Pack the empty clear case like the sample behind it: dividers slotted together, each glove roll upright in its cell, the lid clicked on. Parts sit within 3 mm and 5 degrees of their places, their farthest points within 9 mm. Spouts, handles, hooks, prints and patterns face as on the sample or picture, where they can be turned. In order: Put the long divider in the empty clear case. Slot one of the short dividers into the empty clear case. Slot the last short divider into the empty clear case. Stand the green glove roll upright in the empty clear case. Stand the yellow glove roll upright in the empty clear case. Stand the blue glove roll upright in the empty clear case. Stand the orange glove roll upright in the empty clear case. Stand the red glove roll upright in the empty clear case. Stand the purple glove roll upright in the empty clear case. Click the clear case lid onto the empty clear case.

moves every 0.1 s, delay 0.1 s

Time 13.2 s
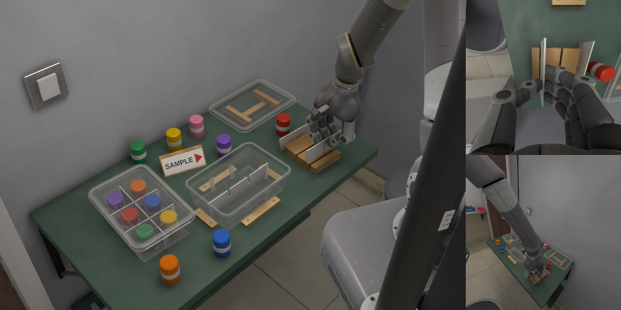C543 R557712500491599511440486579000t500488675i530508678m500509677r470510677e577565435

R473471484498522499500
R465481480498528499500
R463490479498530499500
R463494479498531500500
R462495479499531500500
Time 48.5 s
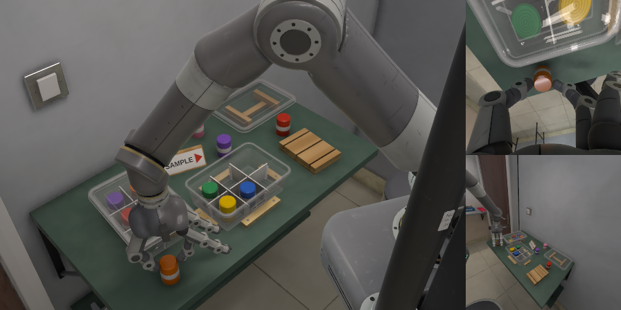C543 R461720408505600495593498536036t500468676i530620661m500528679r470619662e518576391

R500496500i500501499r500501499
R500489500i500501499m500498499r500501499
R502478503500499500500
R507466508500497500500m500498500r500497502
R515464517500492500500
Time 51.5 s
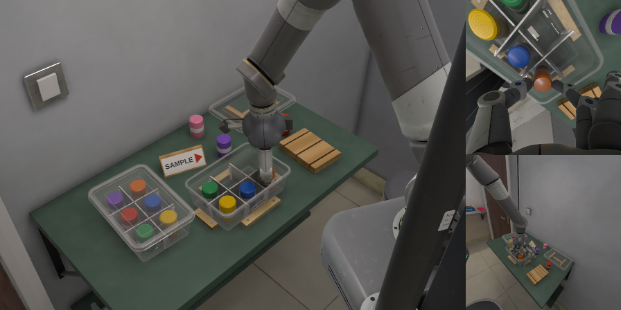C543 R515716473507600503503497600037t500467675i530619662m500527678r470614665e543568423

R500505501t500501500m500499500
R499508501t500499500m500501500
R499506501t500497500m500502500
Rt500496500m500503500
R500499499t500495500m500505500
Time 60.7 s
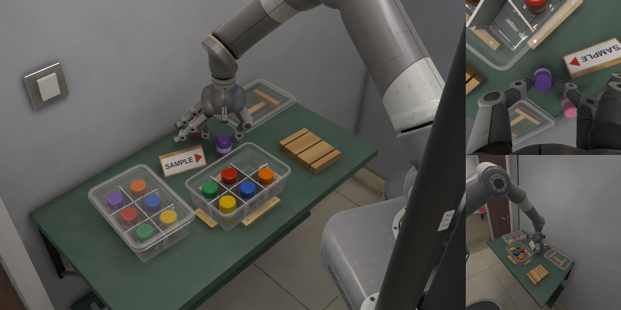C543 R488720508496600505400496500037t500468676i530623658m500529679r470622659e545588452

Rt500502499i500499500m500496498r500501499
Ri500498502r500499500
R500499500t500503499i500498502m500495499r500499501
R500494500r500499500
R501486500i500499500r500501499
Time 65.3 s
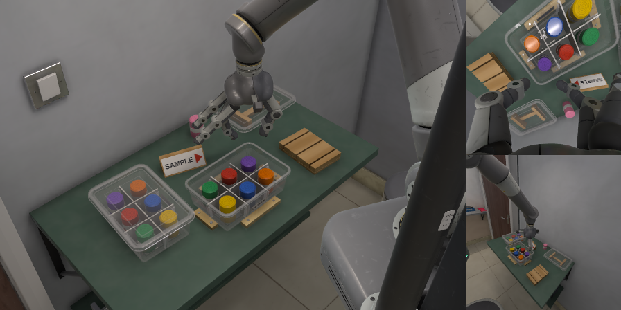C543 R503701488500600500401500485047t500464676i530625656m500534678r470624657e559569436

R480521479500499498500t500505500m500495500
R477523477t500501500i500499501m500498500
R478522478501499499500t500507498i500497503m500490497r500498502
R485518484501499499500t500503500i500499500m500498500r500501500
R493513492t500505499i500498502m500492498r500498501
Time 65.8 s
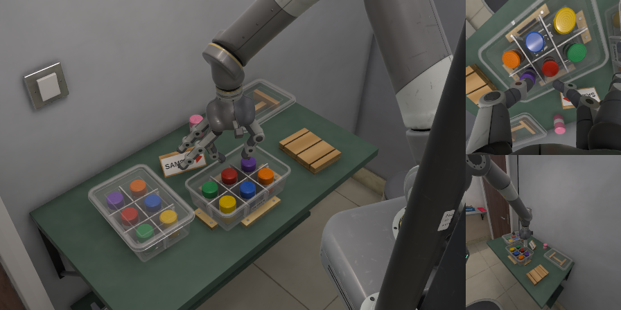C543 R493712477503600501401503483032t500470675i530624658m500525677r470624658e548574438

R498506498t500500501i500501499m500503501r500501499
Ri500504496
Ri500503497r500503497
Ri500503497r500504496
R500501500r500504496
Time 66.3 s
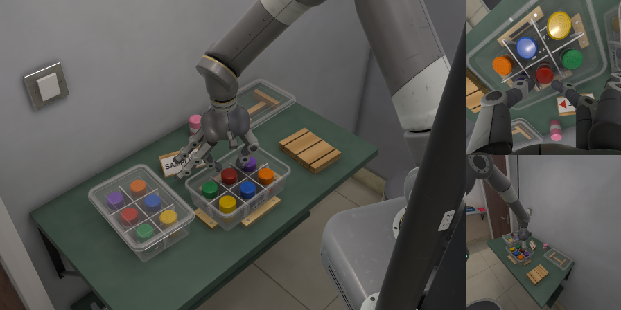C543 R492715476503600501401503483033t500470676i530622660m500527678r470621660e547574438

R500504500i500504496
R500508500
R501506500
R502502500
R502500500
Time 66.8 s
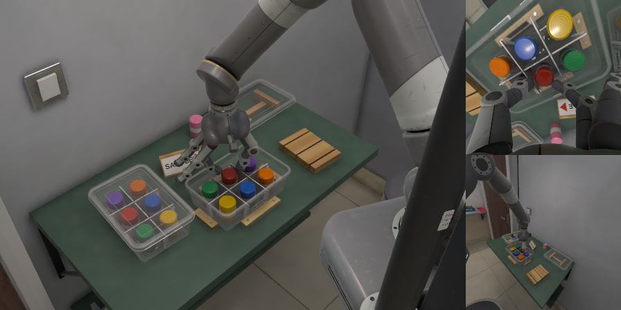C543 R492717476503600501401503483033t500470676i530622659m500527678r470621660e546575439

R501499500
R500495500
R499489500
R499476500
R500467500
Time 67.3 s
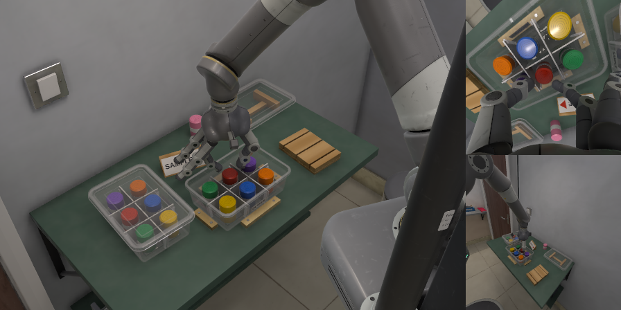C543 R492712476503600501401503483033t500470676i530622659m500527678r470621660e548573437

R500476500
hold
hold
hold
R507501499500503500500
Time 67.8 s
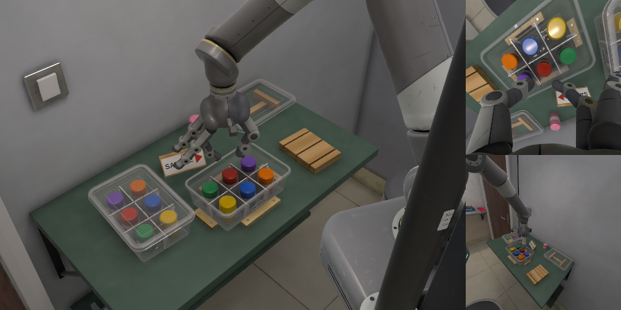C543 R492706476503600501401503483033t500470676i530622659m500527678r470621660e551570434

R515504499500507500500
R526509500499512500500
R536512500499516500500
R541513499500518500500
R539513498500518500500
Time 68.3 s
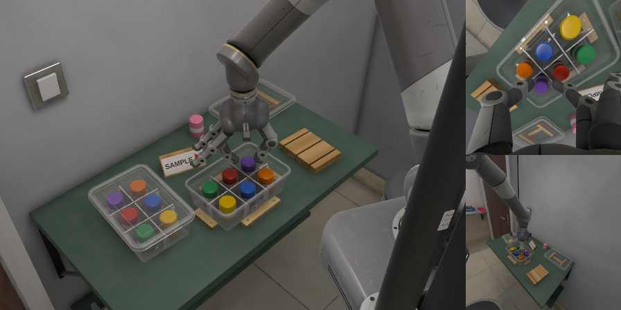C543 R507711476503600500400503508033t500470676i530622659m500527678r470621660e555568433

R527511499500512500500
R514509500500506499500
R505506500
R501502500
R500500500500500500500
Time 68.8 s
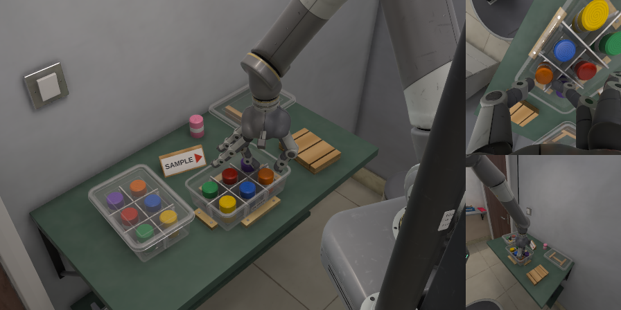C543 R515715475504600499402504520033t500470676i530622660m500527678r470621660e557568434

hold
hold
R500504500
R501508500
R502506499
R503502499
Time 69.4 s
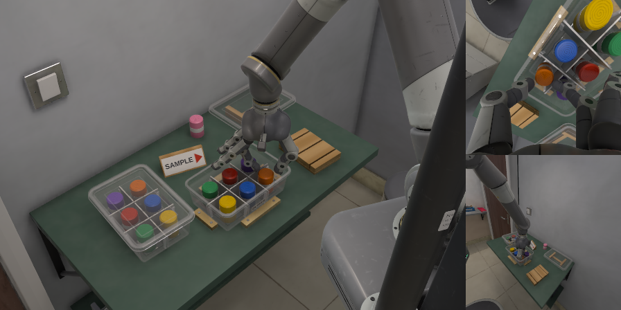C543 R516717475504600499402504520033t500470676i530622660m500527678r470621660e556569435

R502500499
hold
R499496500
R499489500
R499475501
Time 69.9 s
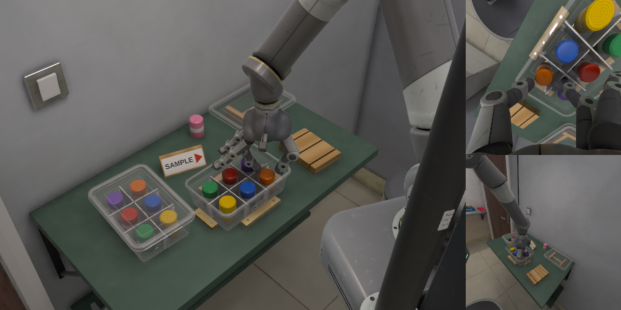C543 R516715475504600499402504520033t500470676i530622660m500527678r470621660e557568434

R500466500
R500477500
R500493500
hold
hold
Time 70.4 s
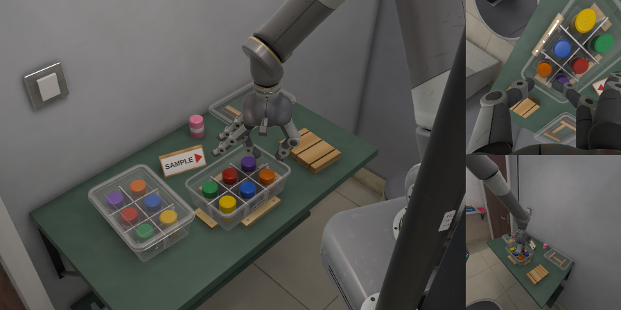C543 R516706475504600499402504520033t500470676i530622660m500527678r470621660e561564428

Rt500499500i500503497m500501500r500503497
Rt500486503m500514503
Rt500456503i500505496m500538504r500505495
Rt500433494i500503497m500564496r500504496
Rt500429483i500498500m500576480r500499499
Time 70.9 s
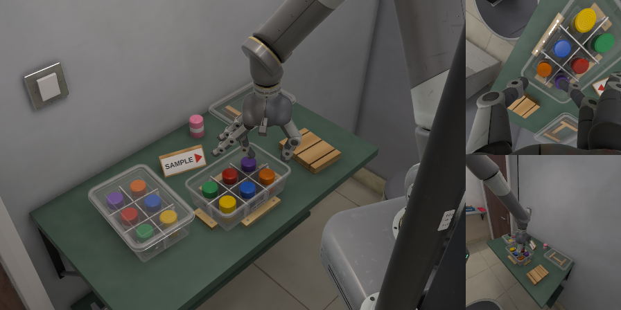C543 R516706475504600499402504520102t500437680i530624658m500562682r470621661e561564428

Rt500447479i500498500r500501498
Rt500468482i500497501m500531483r500501498
Rt500483488i500498501r500502497
Ri500498501r500504495
Rr500503496
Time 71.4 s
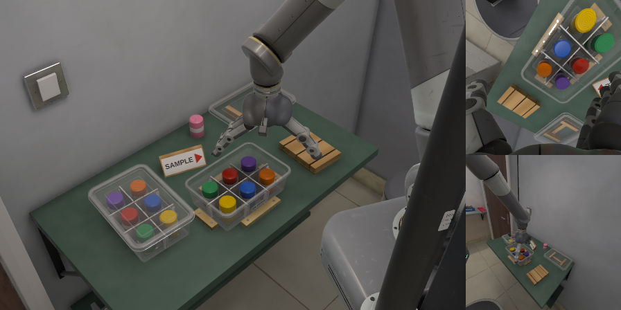C543 R516706475504600499402504520152t500383658i530619660m500618661r470615665e561564428

Rt500498497r500505494
Rt500507505i500496502m500496501r500482509
R500500506500501500500t500514511i500487508m500488508
R499502514500503500500t500511509i500487508m500488508
R498505527500506501500t500510508i500489508m500488508
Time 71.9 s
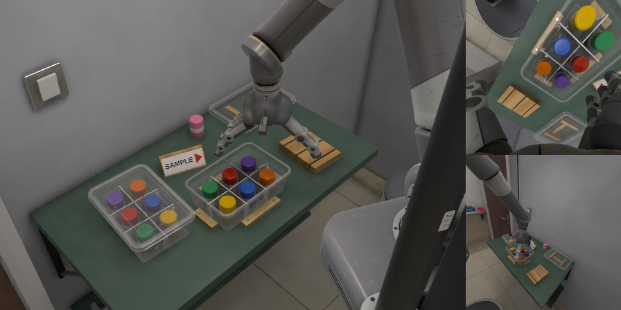C543 R515706478504600499403504522152t500390664i530609666m500609666r470599673e560565430

R497506539500508501500t500510507i500488508m500488508
R497507546501510500500t500509507i500494505m500494504r500499501
R496508548501511500500t500502502i500495503m500496503
R496508549501511501500t500503502i500496502m500496502
R496508550501510501500t500504502m500497502r500498501
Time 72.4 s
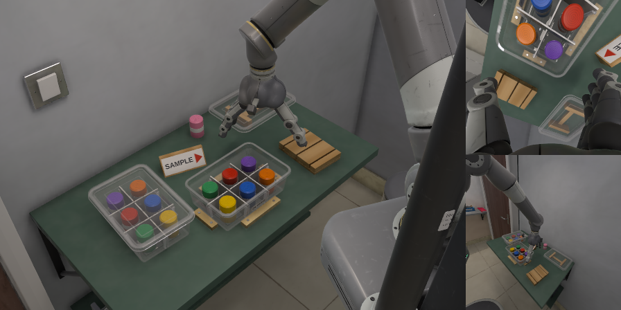C543 R513710503503600499409503541152t500398671i530599673m500599673r470597675e556575445

R497508550501510501500t500503502i500498501r500499500
R496508550501511501500t500503502r500498501
R496508550501511501500t500508504i500497502m500497502r500496502
R497508550502511501500t500501500i500500501m500499500r500501499
R496508550502510501500t500499499r500502499
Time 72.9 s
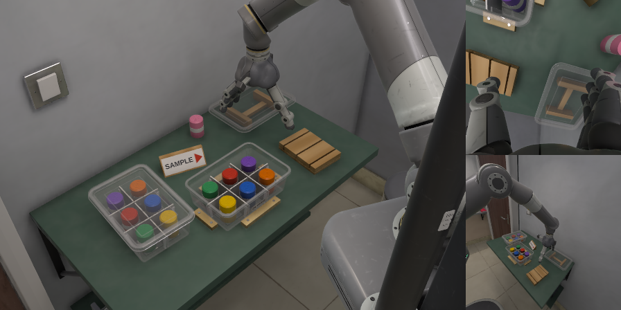C543 R511715531501600499419502559152t500405674i530596675m500596675r470594676e552592459

R496507549501510501500
R496507547501510501500m500501500
R496507543501509501500
R497507530501506501500t500499500
R497508517502503501500
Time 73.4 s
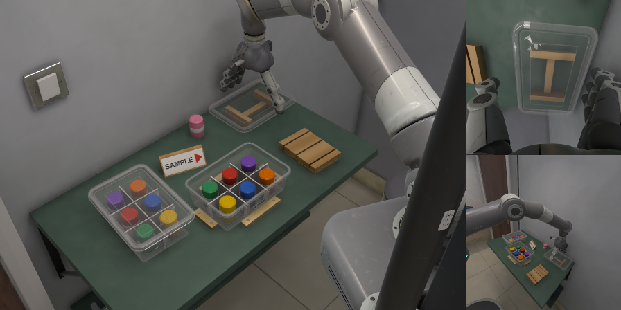C543 R509719554500600498430501572152t500402672i530597675m500597675r470597675e548616471

R498504507
R499501501501500500500
Ri500501499
hold
Rm500501499
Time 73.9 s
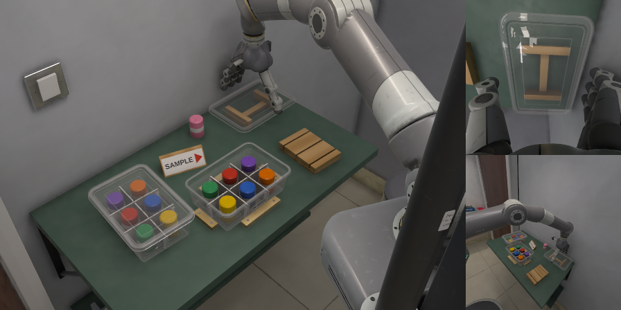C543 R509720556500600500431500572152t500401672i530596675m500596675r470596675e548618472

R499506501
R498513501i500502499
R498517500m500502499r500502499
R499515500
R499510500i500503498m500503499
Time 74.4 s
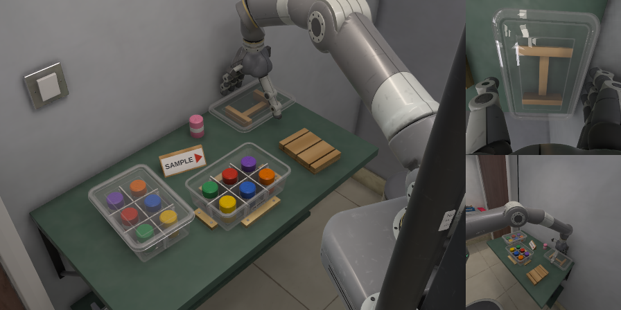C543 R509726556500600500431500573152t500401672i530595675m500595675r470595675e547621472

Ri500504498m500503499
Rr500503498
Rm500504498
Rt500505503i500501500m500499501r500499501
Rt500506504i500498502m500496503r500498502
Rt500506503i500497502r500497502
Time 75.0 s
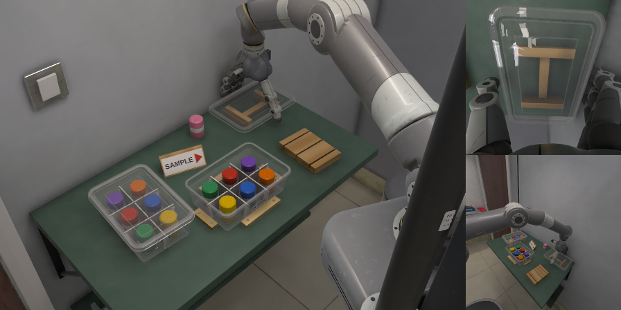C543 R509727556500600500431500572152t500403674i530595676m500595676r470595676e547622473

Rt500503501i500496502m500494502r500495502
Rt500501500i500498500m500498500r500499500
Rt500506503i500497501m500495502r500498501
Rt500513506i500496502m500494503r500496502
Rt500517507i500494503m500491504r500493503
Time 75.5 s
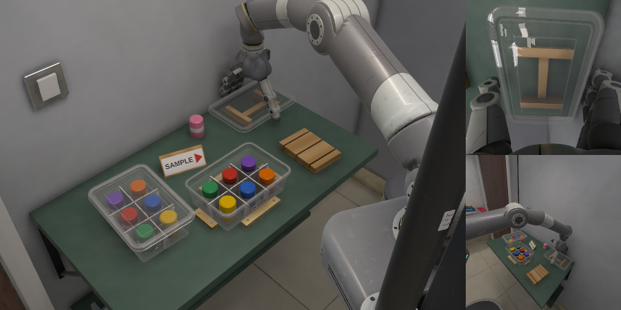C543 R508727556500600500431500572152t500405675i530593677m500593677r470593677e547622473

R500500500i500493503
R500496500m500490504
R501489499i500492503
R501476496r500492503
R501467491
R499468478
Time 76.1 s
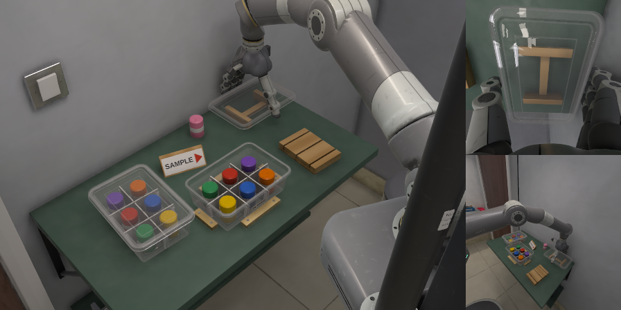C543 R509720555500600500431500572152t500406675i530593677m500593677r470593677e548614470

R496477464
R494487455
R494494451
R494497449
R494497449
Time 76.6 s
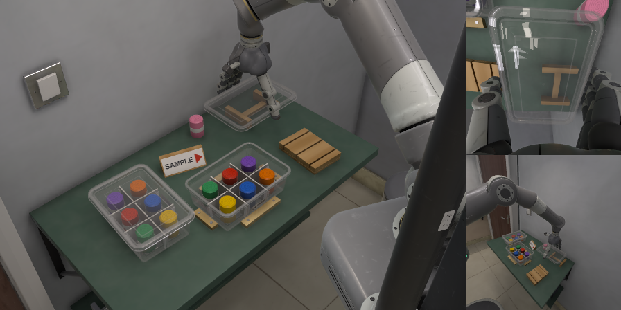C543 R506711533500600501431499572152t500406675i530592677m500593677r470593677e549590456

R493497449
R493498450
R494498450
R494498449
R493497449
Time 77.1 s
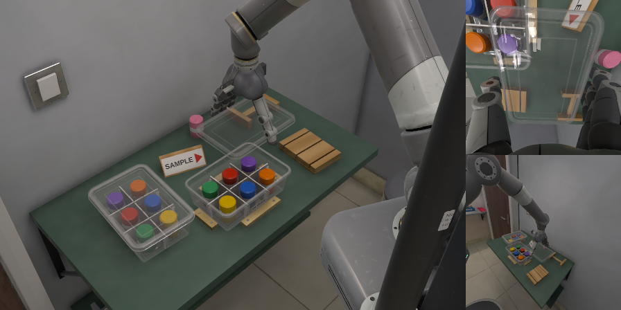C543 R502710504500600501431499572152t500406675i530592677m500593677r470593677e549576442

R493497450
R493498450
R493499450
R494501455
R495505463
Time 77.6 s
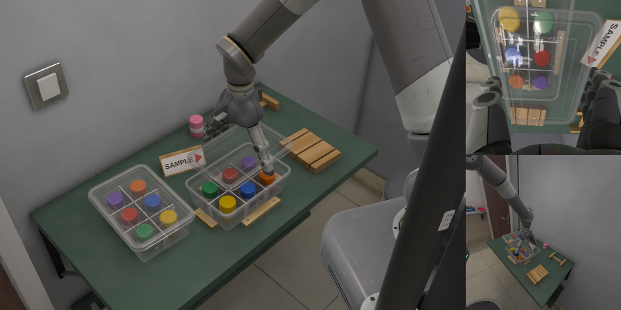C543 R499709476500600501431499572152t500406675i530592677m500593677r470593677e548568428

R497510478
R499513491
R500509498
hold
hold
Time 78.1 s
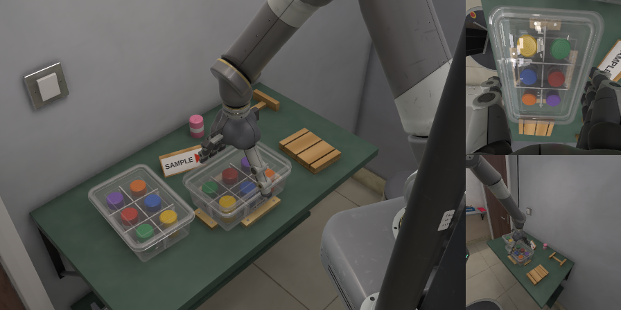C543 R497713468500600500431500572152t500406675i530592677m500593677r470593677e546568427

hold
hold
R501506500t500507503i500496501m500494502r500496501
R502510499t500501500i500499500m500499500r500499500
R501508499t500499499i500502499m500502499r500502499
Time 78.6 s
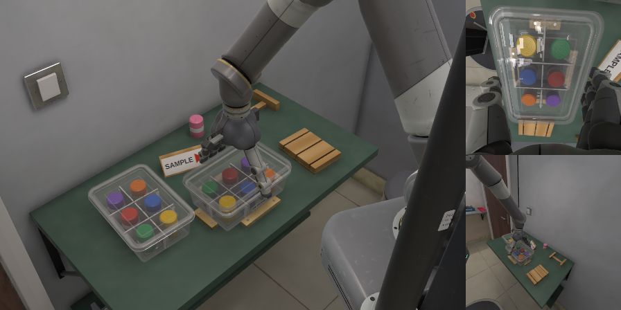C543 R498715468500600500431500572152t500405675i530592677m500593677r470592677e545569428

Rt500498499i500503499m500503499r500503499
R500497500t500497498i500504498m500504498r500504498
R500492500t500495497i500505497m500506496r500505497
R500486500i500503498m500504497r500503498
R500483500500503500500t500497498m500502498
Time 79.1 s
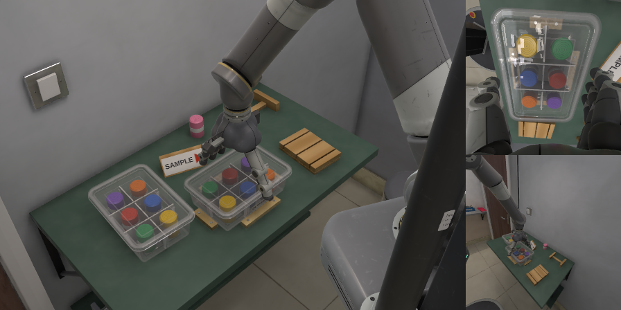C543 R498714468500600500431500572152t500401672i530597674m500598674r470597674e547568427

R500487500500518500500
R500494500500534500500
R499498500500546500500
R500499500500553500500
R500499500500556500500
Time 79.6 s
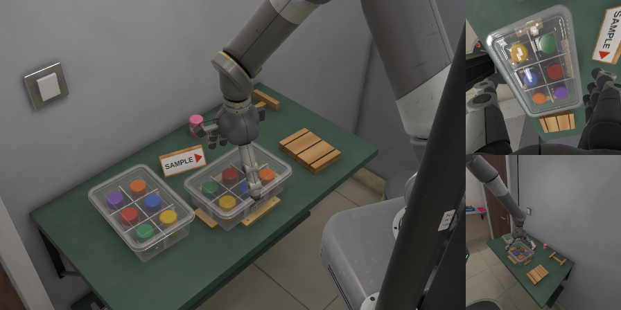C543 R498709468500600500482500598152t500399671i530598674m500599673r470598674e544566421

R500500500500556500500
R500501500500553500500
R500500500500546500500
R500499500500527500500
hold
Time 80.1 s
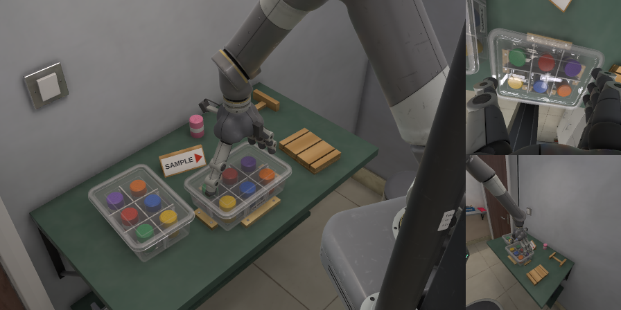C543 R498709468500600500571500570152t500399671i530598674m500599673r470598674e539567416

hold
hold
R501510499
R502520499
R501521500
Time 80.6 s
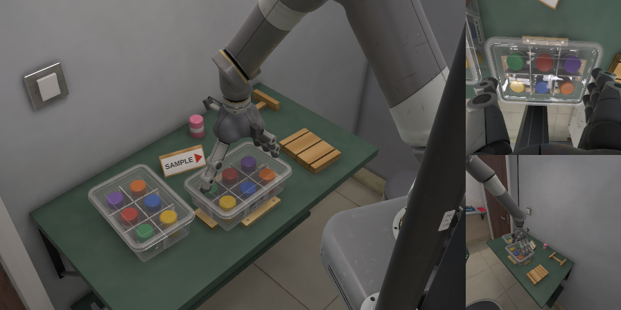C543 R498712468500600500573500569152t500399671i530598674m500599673r470598674e537569418

R500517501
R501515500m500499501
R501512501m500501500
R501498500t500503502i500498501m500499501r500498501
R501484500t500507504i500497502m500497501r500497502
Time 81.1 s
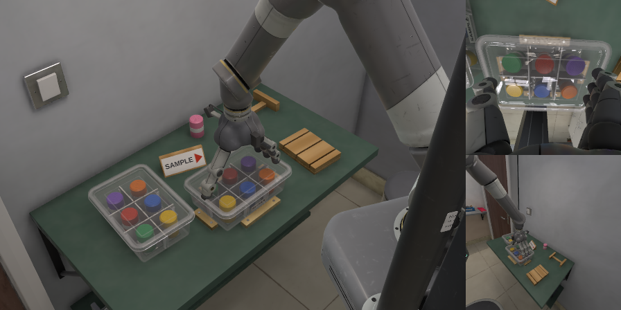C543 R498714468500600501573499569152t500399670i530598674m500599673r470598673e537569418

R501483500t500509505i500496502m500495502r500496502
Rt500499499i500502499m500501500r500501499
R499499500t500496498m500502500
Rm500502499
hold
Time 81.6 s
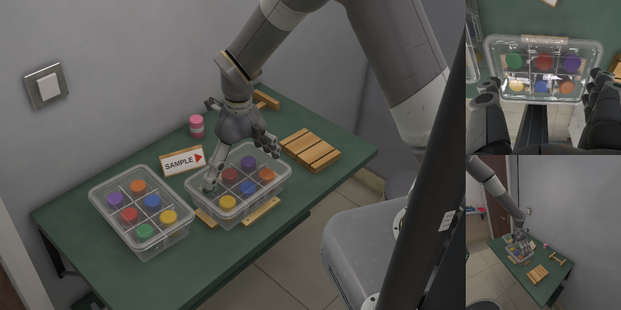C543 R498710468500600500572500569152t500401672i530598674m500599674r470597674e539567416

Rr500501500
R501496499
R503491497
R506481494
R509470491
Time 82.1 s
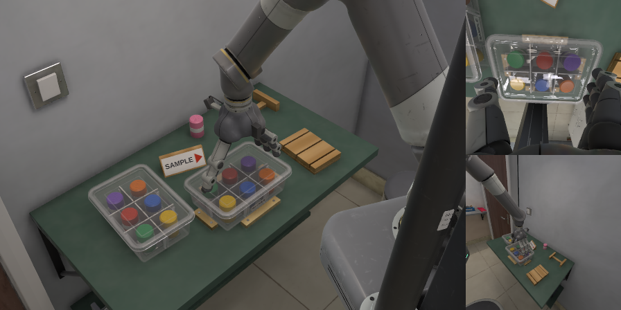C543 R499707467500600500572500569152t500399671i530599673m500598674r470599673e542564413

R509469491
R507477493
R504487496
hold
R500500500
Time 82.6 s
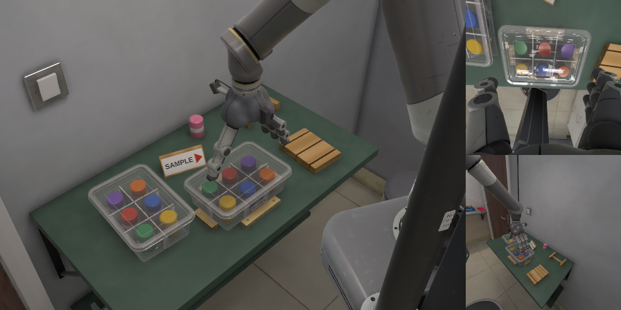C543 R502695463500600500572500569152t500399671i530599673m500598674r470599673e550559407

hold
hold
hold
hold
hold
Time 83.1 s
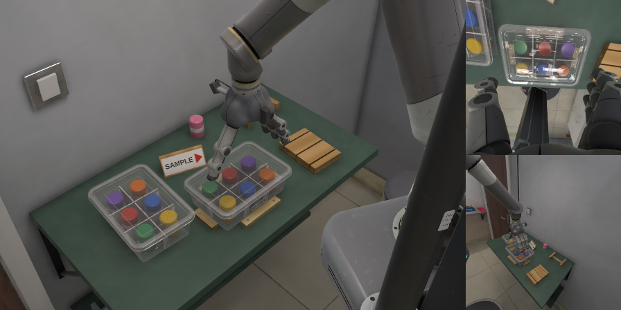C543 R502695463500600500572500569152t500399671i530599673m500598674r470599673e550559408

hold
hold
hold
hold
hold
